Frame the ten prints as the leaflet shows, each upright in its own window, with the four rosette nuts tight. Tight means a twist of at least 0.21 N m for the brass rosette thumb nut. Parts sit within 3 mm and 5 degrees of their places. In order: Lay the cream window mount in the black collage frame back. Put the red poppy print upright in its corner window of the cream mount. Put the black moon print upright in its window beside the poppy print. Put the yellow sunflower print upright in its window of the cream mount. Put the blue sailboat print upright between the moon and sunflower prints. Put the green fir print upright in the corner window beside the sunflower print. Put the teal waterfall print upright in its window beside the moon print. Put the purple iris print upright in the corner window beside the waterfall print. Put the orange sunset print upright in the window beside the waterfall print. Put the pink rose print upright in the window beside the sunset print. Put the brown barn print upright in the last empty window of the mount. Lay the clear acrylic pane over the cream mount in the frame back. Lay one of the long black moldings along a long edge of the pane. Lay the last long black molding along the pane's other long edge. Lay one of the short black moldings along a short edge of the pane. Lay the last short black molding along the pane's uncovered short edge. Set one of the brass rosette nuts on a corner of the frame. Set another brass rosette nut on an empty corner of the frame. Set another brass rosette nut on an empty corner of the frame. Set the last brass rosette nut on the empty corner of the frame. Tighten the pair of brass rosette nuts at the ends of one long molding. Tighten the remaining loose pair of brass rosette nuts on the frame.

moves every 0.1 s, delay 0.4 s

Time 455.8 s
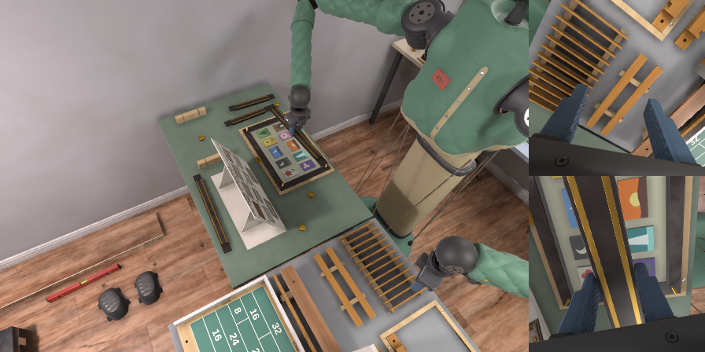C556 R541772494500600500585500552036e557673611 L621737316500600500436500423057e741678276

hold
hold
hold
hold
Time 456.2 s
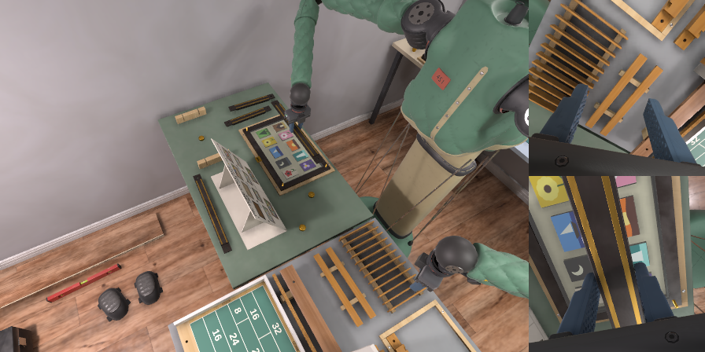C556 R541775500500600501589500546036e561671615 L621737316500600500436500423057e741678276

R502499500
hold
hold
hold
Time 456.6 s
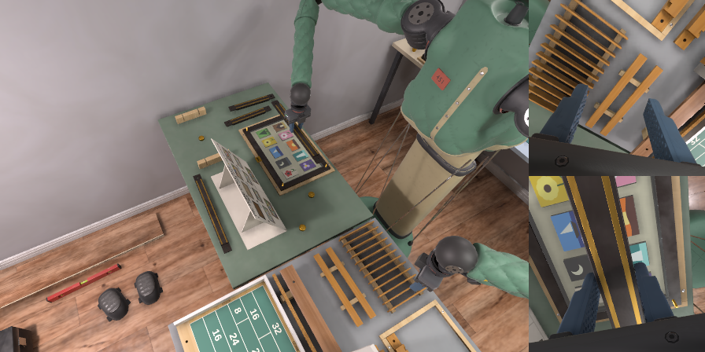C556 R541775500500600501589500546036e561671615 L621737316500600500436500423057e741678276

R507507507
R515518515
R523528524499500500500
R528534529
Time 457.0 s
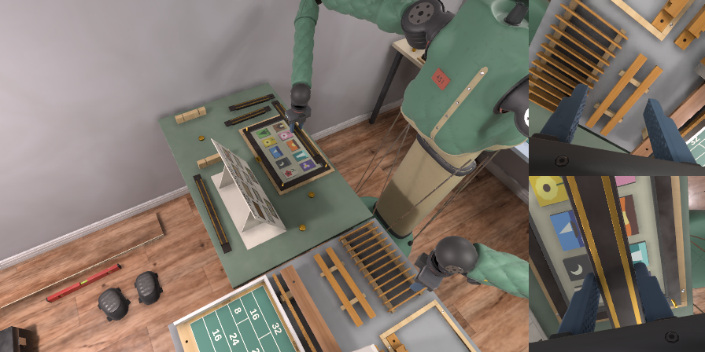C556 R542775500500600501589500546036e561671615 L621737316500600500436500423057e741678276

R528537530e509499507
R526538527e505504502
R518533519e500507498
R511528511
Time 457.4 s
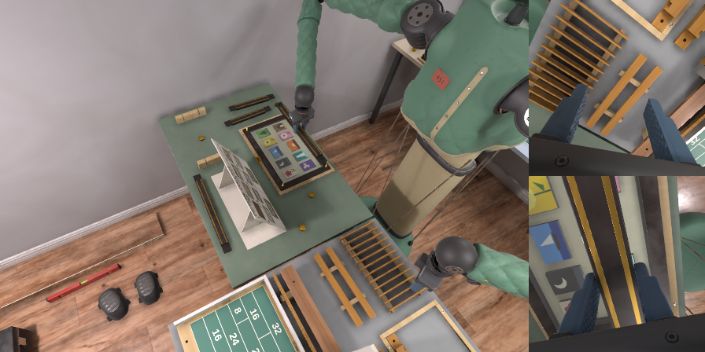C556 R550786509500600500589500546036e565670618 L621737316500600500436500423057e741678276

R505520504
R502512501
R501504500
hold
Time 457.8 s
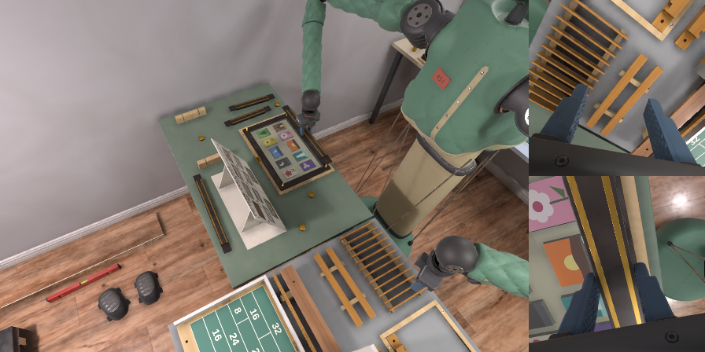C556 R557800517500600500589500546036e567671619 L621737316500600500436500423057e741678276

hold
hold
hold
hold
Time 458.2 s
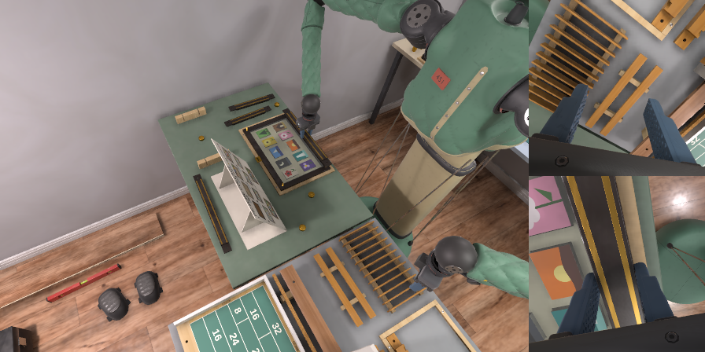C556 R558805517500600500589500546036e566674618 L621737316500600500436500423057e741678276

hold
R500499500
hold
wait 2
R501500500
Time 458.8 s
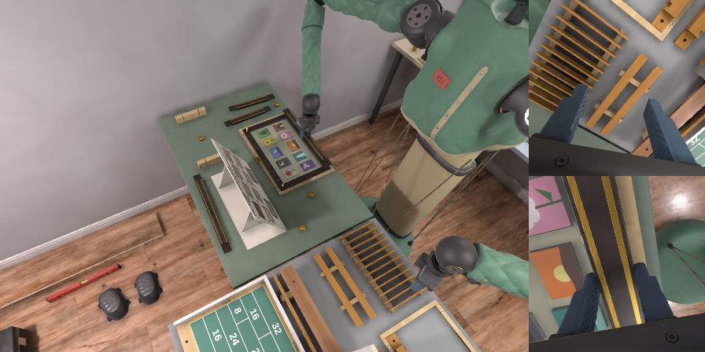C556 R558805517500600500589500546036e566674618 L621737316500600500436500423057e741678276

R501502500
R501504500
R502504501
R502504501
R502504501
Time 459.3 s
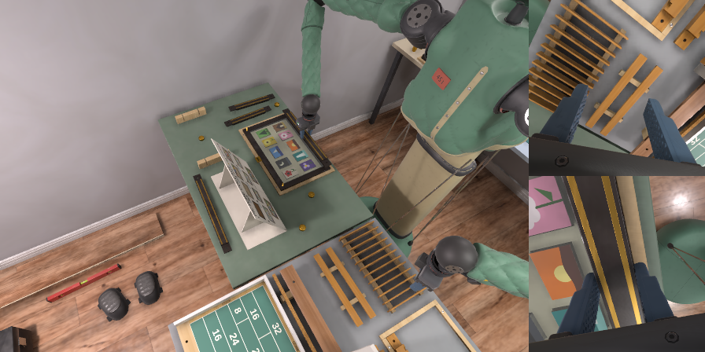C556 R558805517500600500589500546036e566675618 L621737316500600500436500423057e741678276

R502504501
R502504500
R501504500
R501504500
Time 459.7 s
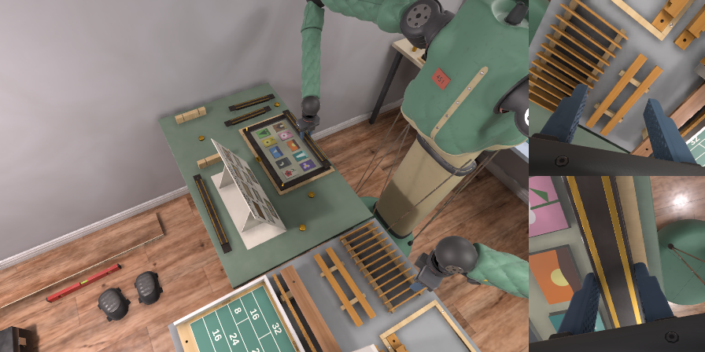C556 R558807517500600500589500546036e565676617 L621737316500600500436500423057e741678276

R501505501
R501505501
hold
hold
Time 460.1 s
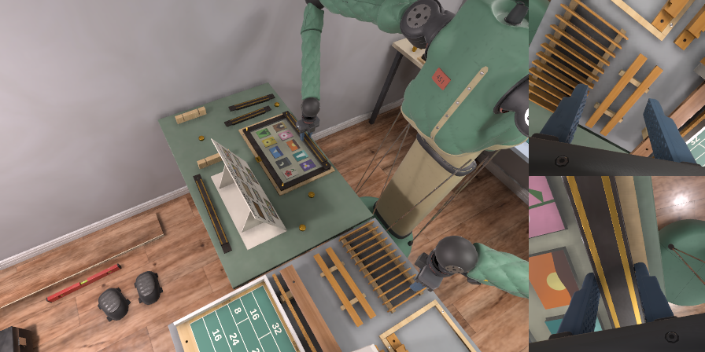C556 R558810517500600500589500546036e565677616 L621737316500600500436500423057e741678276

hold
hold
hold
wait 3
R501499501500500500510
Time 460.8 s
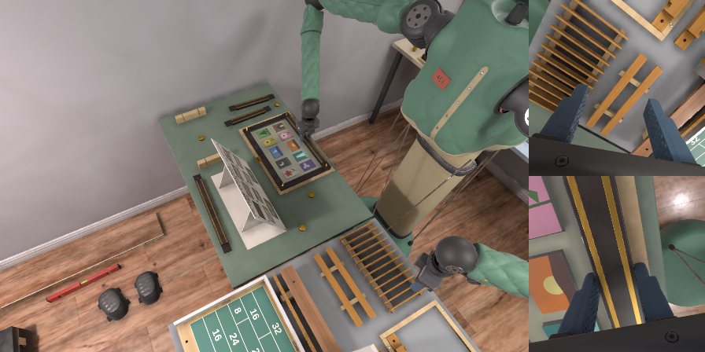C556 R558812517500600500589500546036e565678616 L621737316500600500436500423057e741678276

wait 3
R500495500
R500486500
R501478500
R502475500
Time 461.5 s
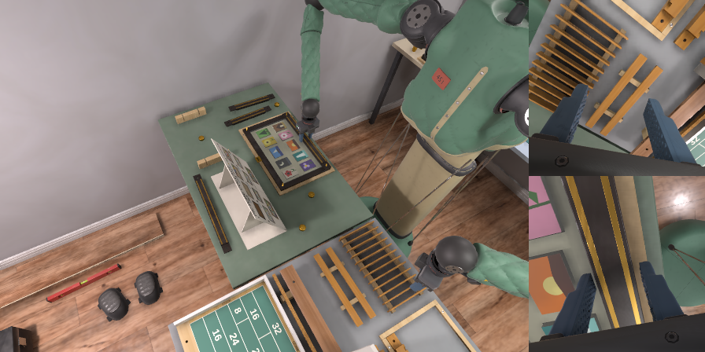C556 R558812517500600500589500546046e565678616 L621737316500600500436500423057e741678276

R502476500
R501482501
R500488500
hold
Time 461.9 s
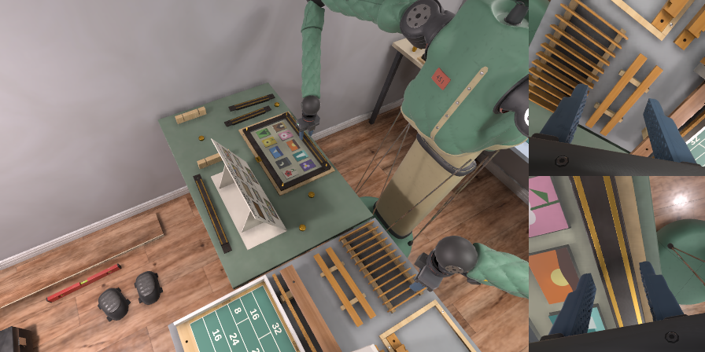C556 R558805517500600500589500546046e566675617 L621737316500600500436500423057e741678276

hold
hold
hold
B500500503
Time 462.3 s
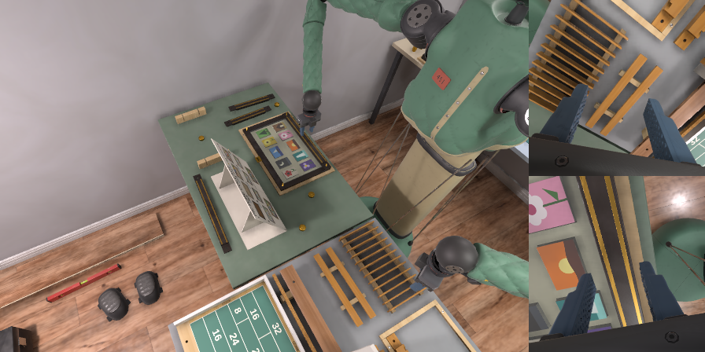C556 R558799517500600500589500546046e568671620 L621737316500600500436500423057e741678276

B499500514
B499499530
R502498500 B498498545
B498498558
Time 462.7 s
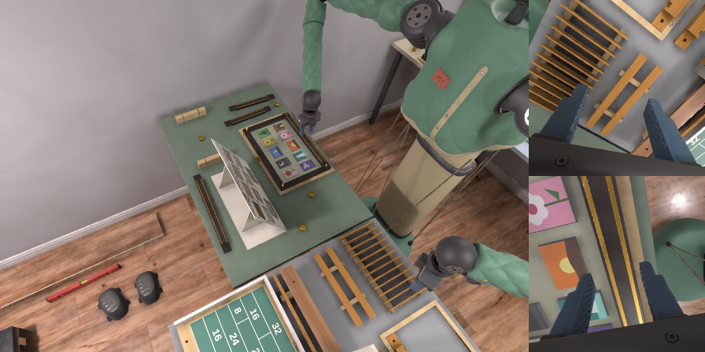C556 R558799517500600500589500546046e568671620 L621737316500600500436500423057e741678276

B497498567
B497498570
B497498569
B498498563
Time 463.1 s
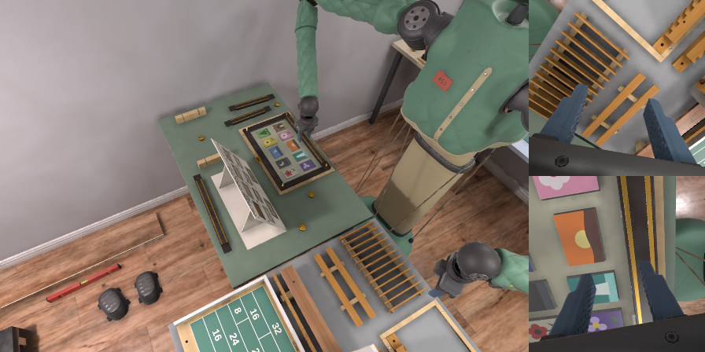C556 R553799505500600500583500555046e556671610 L636737311500600500444500417057e756678282

B498499552
B498499539
B499499523
hold
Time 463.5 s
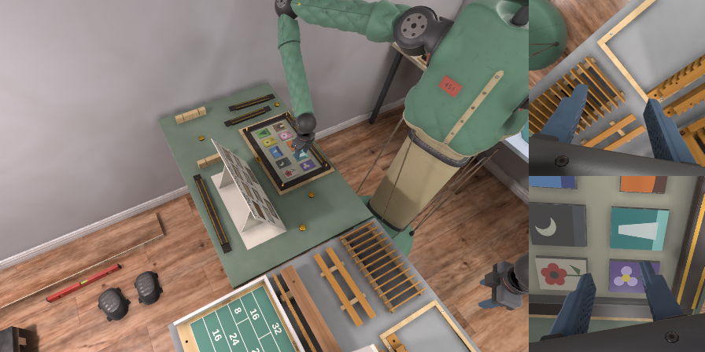C556 R549799476500600500569500572046e525671576 L672737304500600500463500407057e798678305

hold
hold
hold
R501499501500500501500
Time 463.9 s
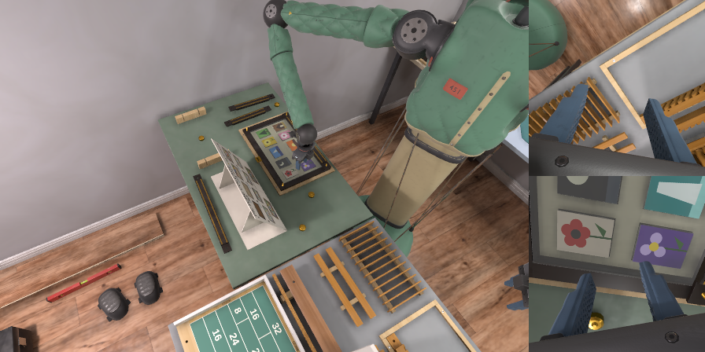C556 R548799466500600500564500577046e517671564 L685737304500600500471500404057e810678315

hold
hold
hold
hold
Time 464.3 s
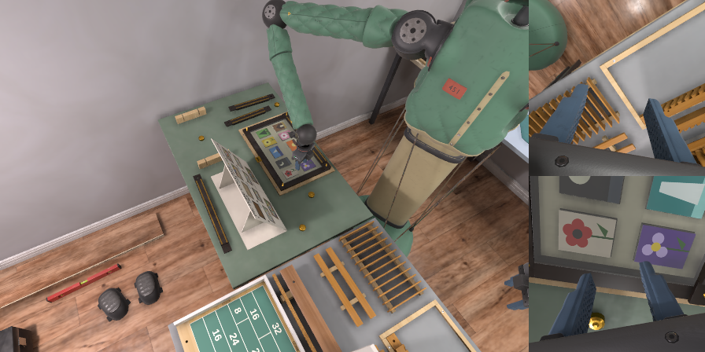C556 R548799466500600500564500577046e517671564 L684737304500600500471500404057e810678315

R491490496500500500503
R480480491
R469469485
R464464482
R460460480
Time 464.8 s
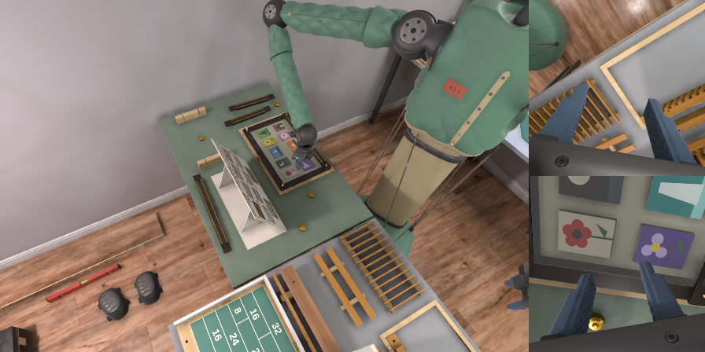C556 R548799466500600500564500577046e517671564 L685737304500600500471500404057e810678315

R458458480
R459459480
R459459480
R458458479
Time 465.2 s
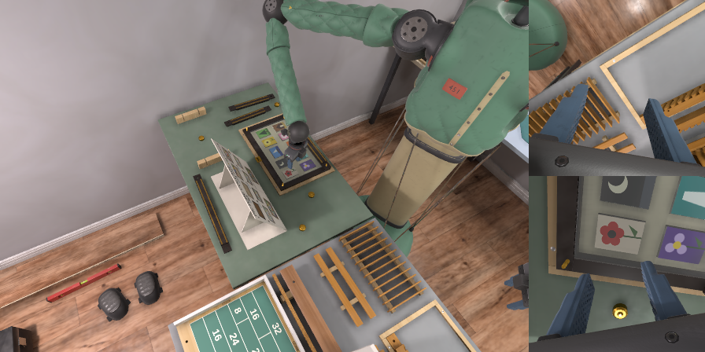C556 R537788460500600500564500577049e517666565 L684737304500600500471500404057e810678315

R459459480
R459459480500502500500
R458458480500504499500
R459459480501506498500
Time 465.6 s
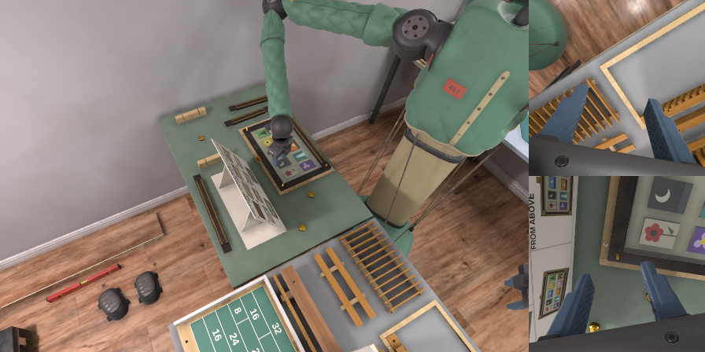C556 R518771451500600500564500577049e517662565 L684737304500600500471500404057e810678315

R459459480502508498500e487502478
R458463479502509498500
R455468477501509498500
R452480476502510498500
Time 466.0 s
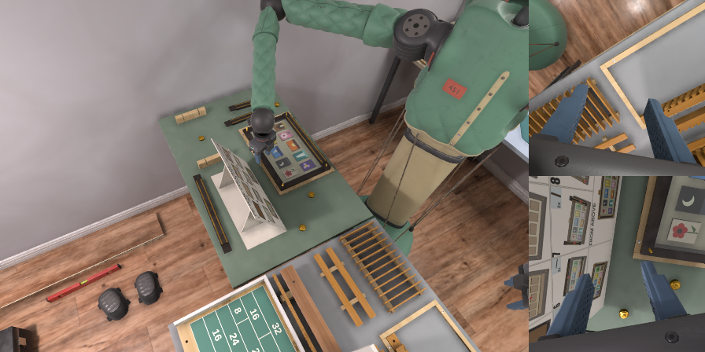C556 R498751441501600500567499575049e514661560 L684737304500600500471500404057e810678315

R448492475502511498500
R447501474502511497500
R448507475502511497500
R452518476502510498500e485516448
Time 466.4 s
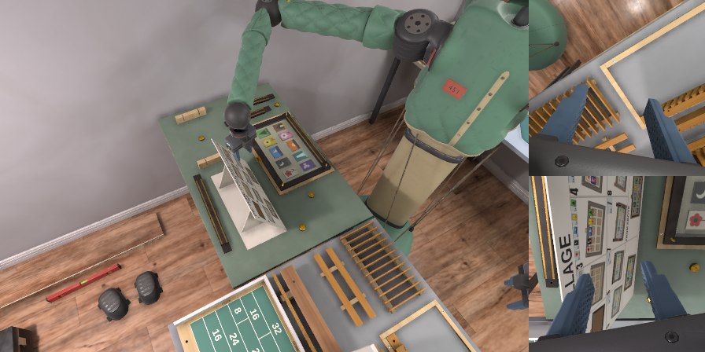C556 R482738433505600502574495567049e510662553 L684737304500600500471500404057e810678315

R458530479503509499500
R465541483502507500500
R472550487502506500500
R480554491501504500500
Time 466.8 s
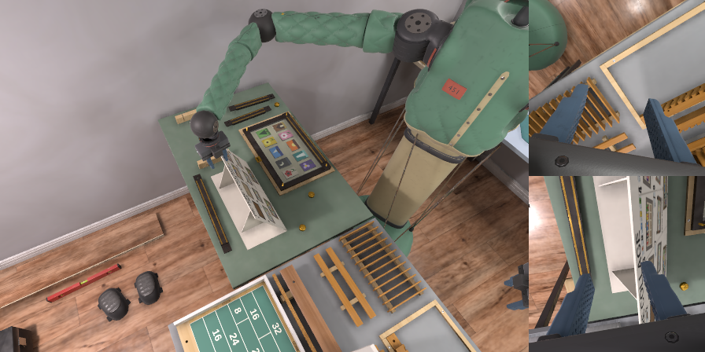C556 R459738421511599504584489554049e503668535 L684737304500600500471500404057e810678315

R486554493501503500500
R491543497e501520471
R495530499500501501500e501513478
R498515500
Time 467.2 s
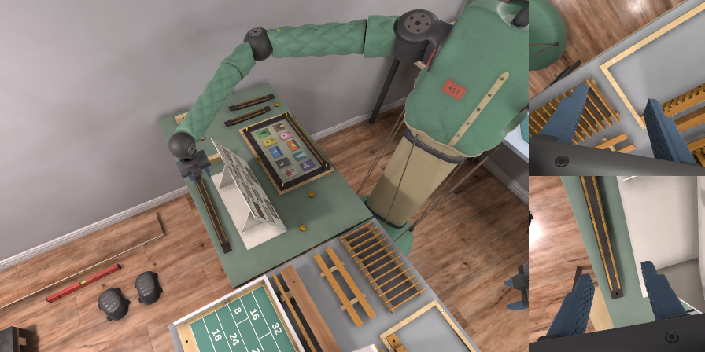C556 R443754414514599506589485544049e500676518 L684737304500600500471500404057e811678315

hold
hold
hold
R501499501
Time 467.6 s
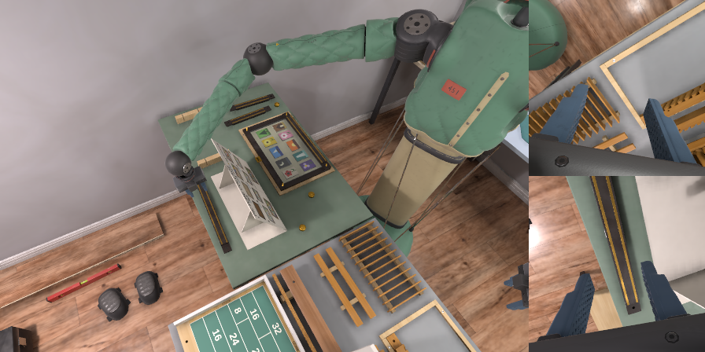C556 R438773411515599507590484541049e500684509 L684737304500600500471500404057e811677315

hold
Re498499490
R501498500e496492488
Re495486487
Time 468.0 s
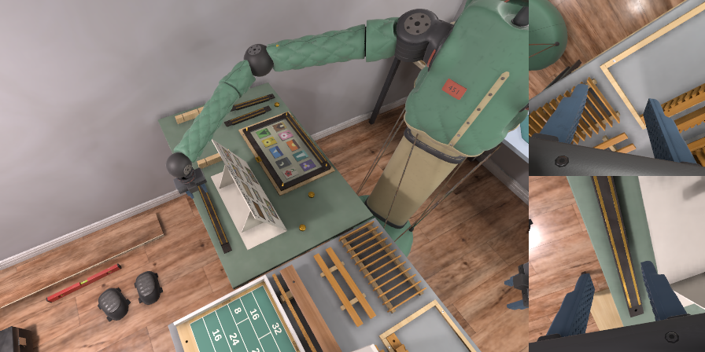C556 R438774411515599506590484541049e500684508 L684737305500600500471500404057e811677315

Re495483487
Re495484486
R501498501e496485486
Re496485485
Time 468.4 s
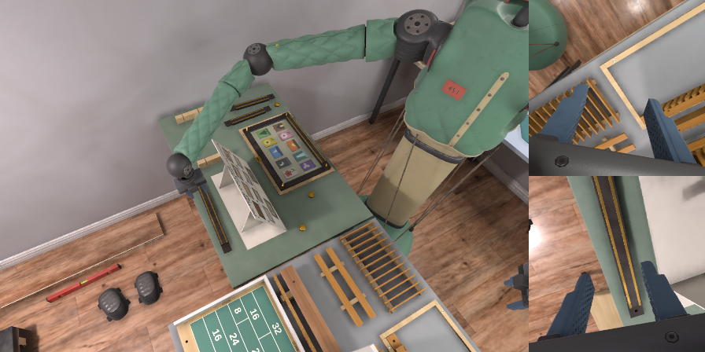C556 R438774411515599506590484541049e500682508 L684737304500600500471500404057e811678315

Re496484484
Re496485483
Re497485483
Re497486482
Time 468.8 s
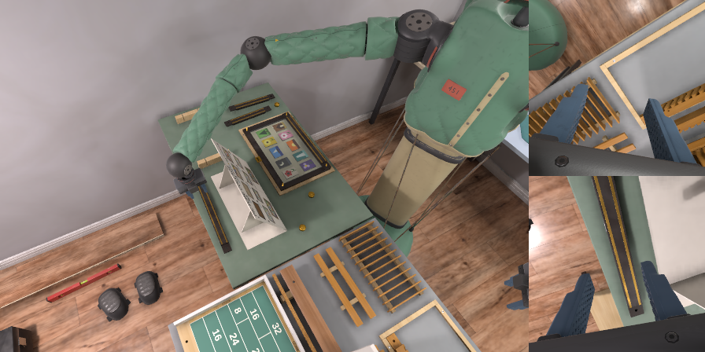C556 R438774411514599506590484541049e498674506 L684737304500600500471500404057e811677315

Re497485480
Re498488482
hold
hold
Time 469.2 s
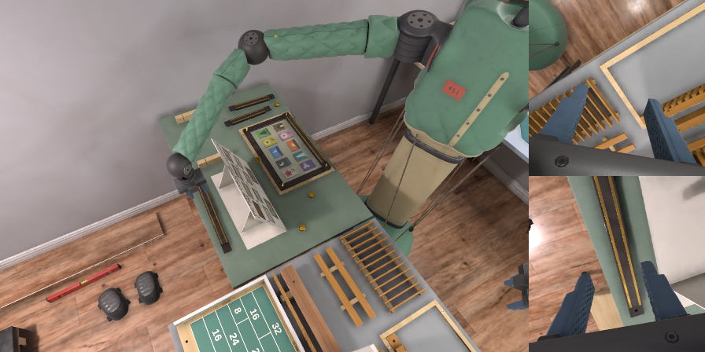C556 R438774411514599506590484541049e496666503 L684737304500600500471500404057e811677315

hold
R503512502
R505528503e501516482
R507544504e502524478
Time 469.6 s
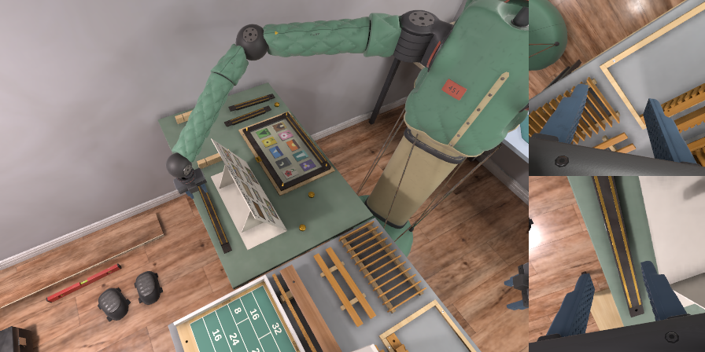C556 R438774411514599506590484541049e495660500 L684737304500600500471500404057e811677315

R508552504500499501500e503531477
R510558505e504535474
R510555504500499500500
R508545504
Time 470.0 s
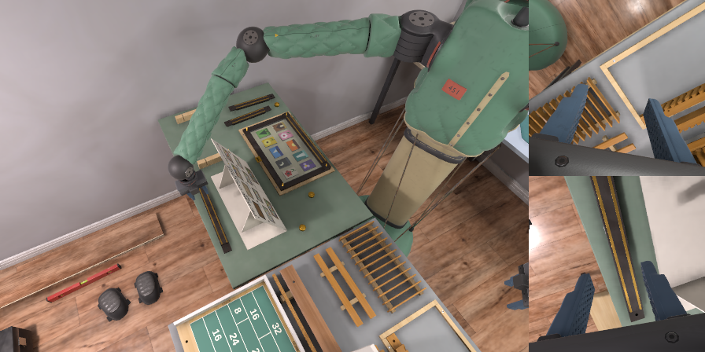C556 R439780411515599506590484540049e495663498 L684737304500600500471500404057e811677315

R507535504
R504523503
R503515502500499501481
hold
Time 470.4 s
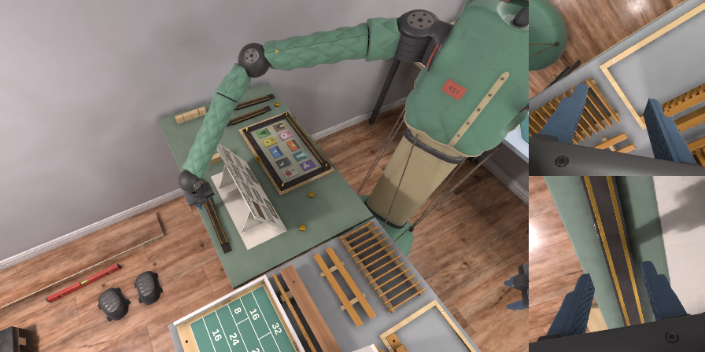C556 R443806413515599507589484542049e498677490 L684737304500600500471500404057e811677315

hold
hold
hold
hold
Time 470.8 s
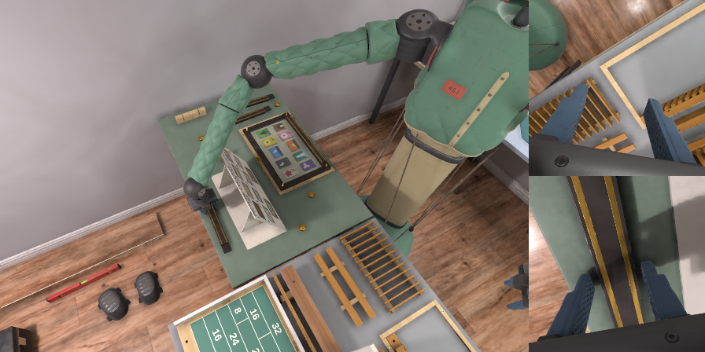C556 R444816414514599507589484542049e499682488 L684737304500600500471500404057e811677315

R501489501500500500492e500496495
R501477501e497488499
R500458501e495478507
R501445500e495473513
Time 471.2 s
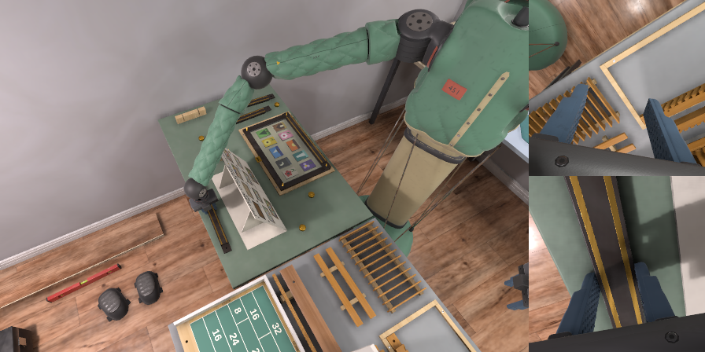C556 R444816414514599507589484542036e499682488 L684737304500600500471500404057e811677315

R501436501e495470516
R501435501e496471514
R502435502e498472516
R503435503e499474517
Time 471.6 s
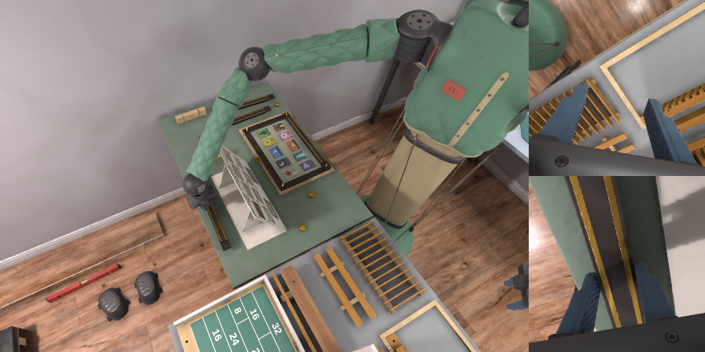C556 R444804414514599507589485542036e497676492 L684737304500600500471500404057e811677315

R505436505e500473517
R507436507e501475518
R510436509e502478520
R514439513e504481523
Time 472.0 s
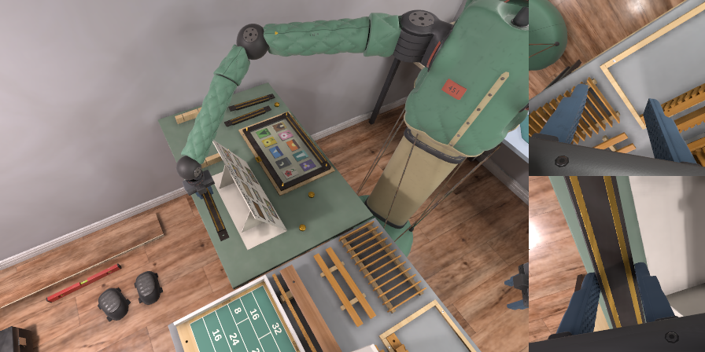C556 R445778414513599507589485542036e496661503 L684737304500600500471500404057e811677315

R521445520e507483531
R529453528e510488539
R538469536e513494544
R544484541500499499500
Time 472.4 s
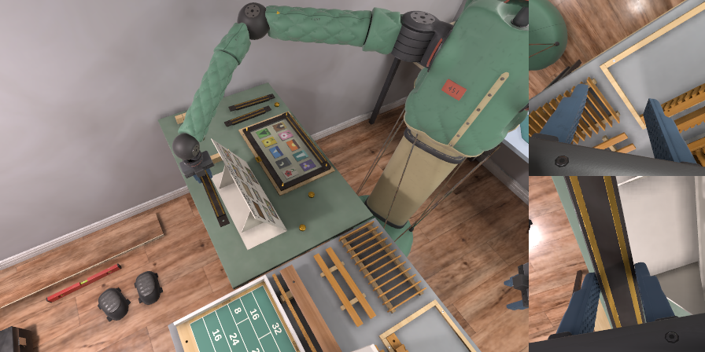C556 R448752417513599507589485542036e497650515 L684737304500600500471500404057e811677315

R547498544
R547504543
R546514543
R543522540
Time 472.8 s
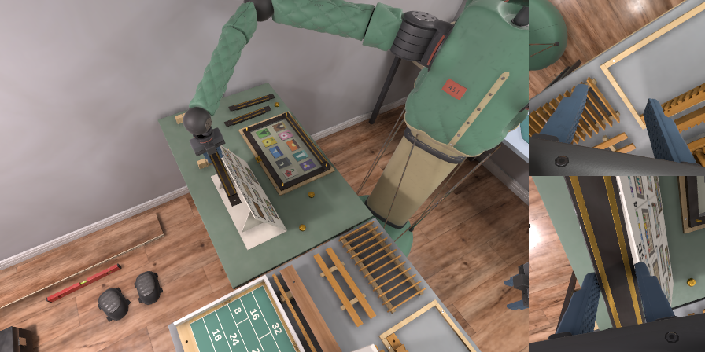C556 R463735432513599507589485543036e504645540 L684737305500600500471500404057e811677315

R542527539500499500500
R542528539
R542528539
R542528538
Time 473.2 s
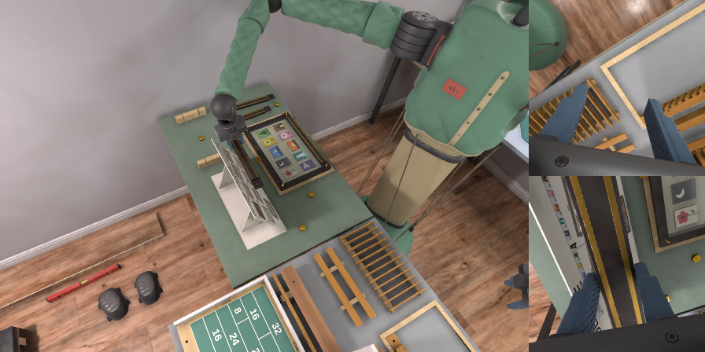C556 R481741449513599507589485543036e513649561 L684737305500600500471500404057e811678315

R541528538
R540527537500499500500e522506524
R541528539e524508525
R540527537
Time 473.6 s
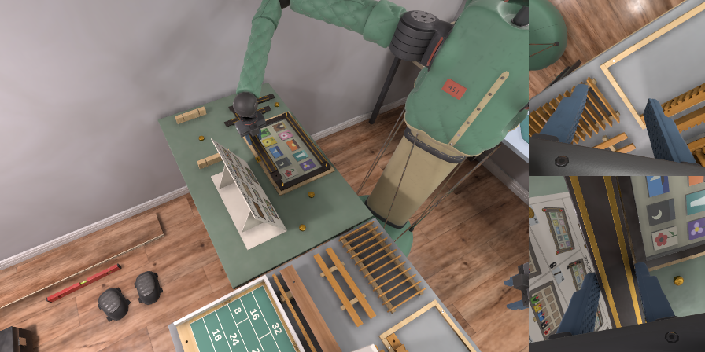C556 R497752464513599507589485544036e521652572 L684737304500600500471500404057e810678315

R540527537
R537524533
R526516523
R517510515501499499500
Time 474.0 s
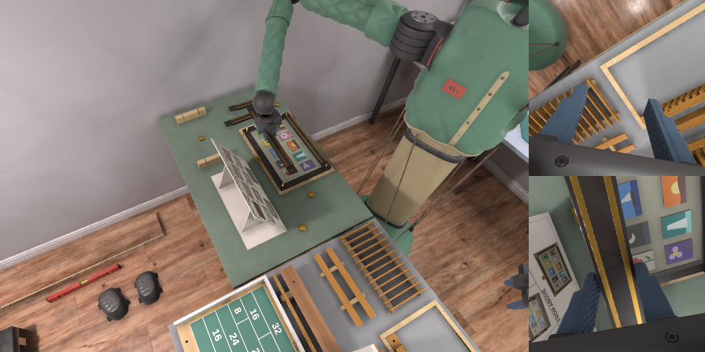C556 R513764480513599507588485545036e532655585 L684737304500600500471500404057e810679315

R508504507e497496498
R503500502500500500500e496496497
hold
hold
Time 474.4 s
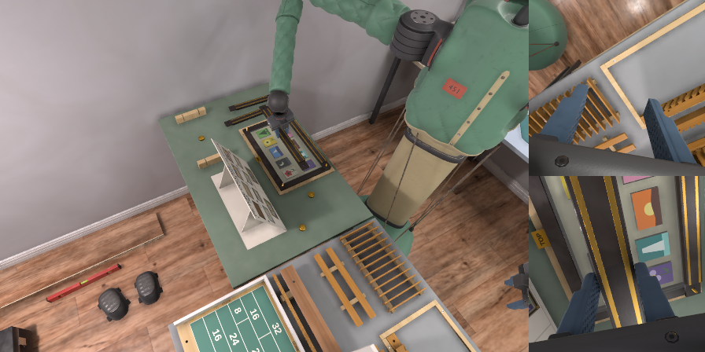C556 R526774492513599507588485545036e540654594 L685737305500600500471500404057e810679315

R492506499e487497489
R481517498e477497479
R471528496e471503471
R463534494500499500500
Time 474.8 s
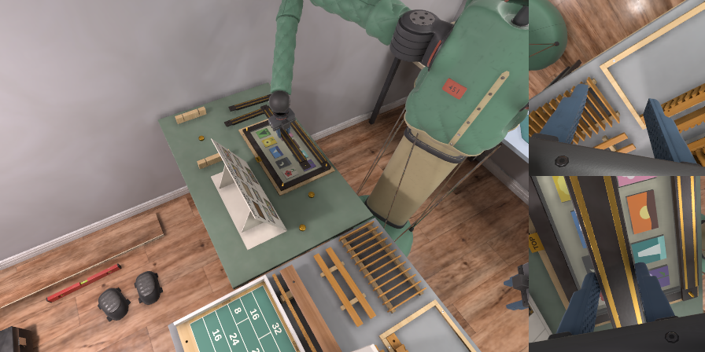C556 R527775493513599508588485545036e540653594 L684737304500600500471500404057e810679315

R461537494
R465536495
R476533497
R488527499
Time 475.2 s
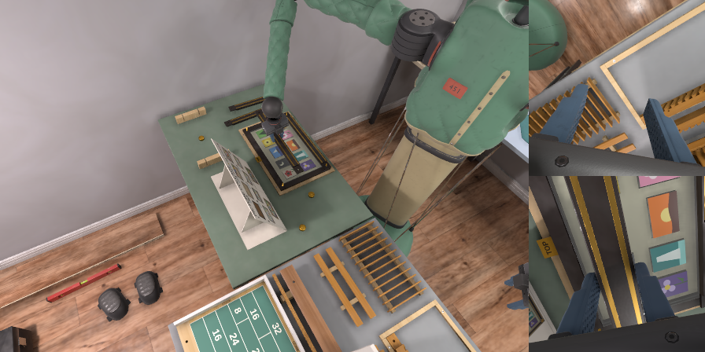C556 R518784492514599508588484545036e533653587 L685737304500600500471500404057e810679315

R496518500
R500511500
hold
hold
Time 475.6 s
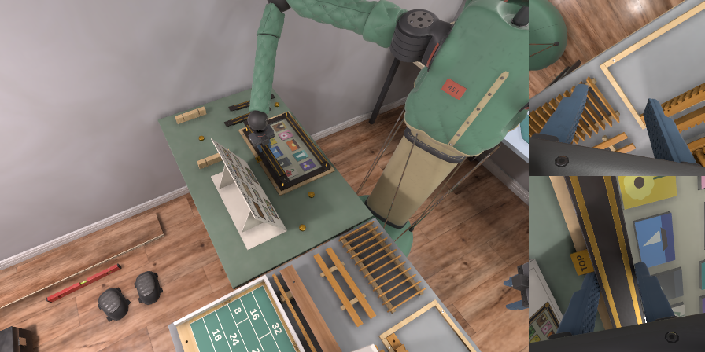C556 R505800489514599508587484546036e522656574 L684737304500600500471500404057e810678315

hold
hold
hold
hold
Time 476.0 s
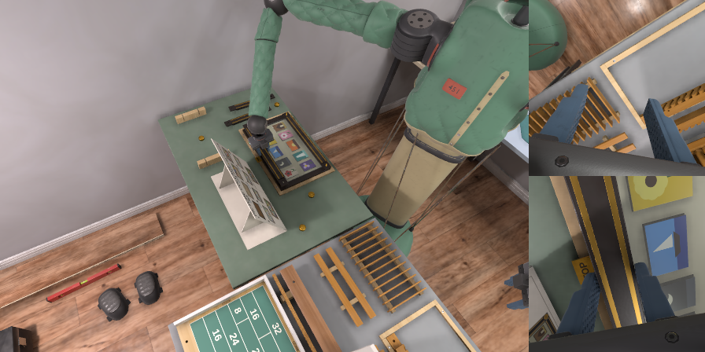C556 R504804489513599507587485546036e519658569 L684737305500600500471500404057e810678315

hold
R502499500
R502501499
R501503500
R500504500
R500504500
R501503499
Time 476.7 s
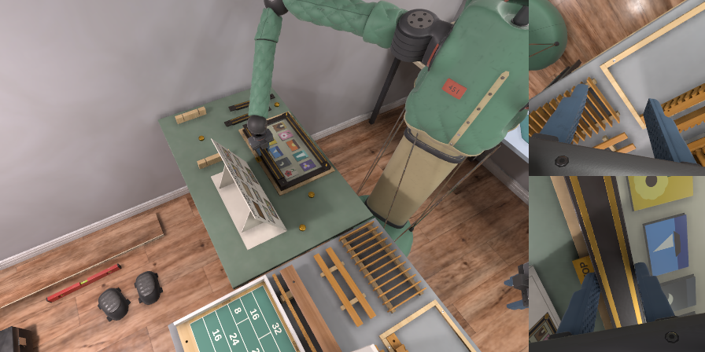C556 R504804489514599507587485546036e518658569 L684737305500600500471500404057e810678315

R501503500
R501503500
R501504500
R501504500
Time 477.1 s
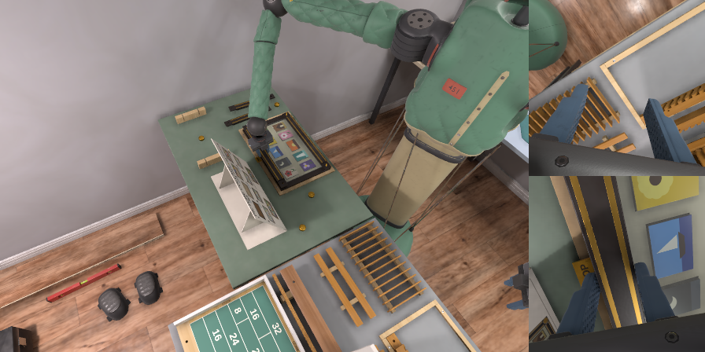C556 R504807489514599508587484546036e518659567 L684737304500600500471500404057e810678315

R501504500
R502504500
R502502500
R501498500
